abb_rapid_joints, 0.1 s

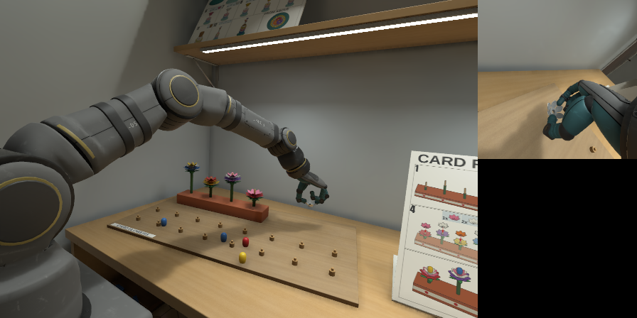R joints -5 56 -26 59 -3 36 61, 682 -146 80, 18 11 -98, 51 -86 0, 13, tips 15 21 91, 14 56 92, 6 36 58. Torso joints 497. Base. Camera -11 -340 314, 83 54 -16, 55 -83 5
MoveAbsJ [-4.7,55.8,-26.1,59.2,-3.1,36.2,60.6], vmax, fine, tool0;
g_MoveTo 13.2;
Set_thumb [14.5,20.5,90.7];
Set_index [14.3,56.1,91.8];
Set_middle [5.5,36.4,57.9];
Set_torso [496.9];
Set_base [0.0,0.0,0.0];

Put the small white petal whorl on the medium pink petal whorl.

MoveAbsJ [-14.2,48.1,-28.5,68.3,-5.6,36.8,64.0], vmax, fine, tool0;
g_MoveTo 10.4;
Set_thumb [14.3,21.8,89.8];
Set_index [15.1,53.6,90.7];
Set_middle [5.5,36.4,58.5];
Set_base [0.1,0.0,0.0];
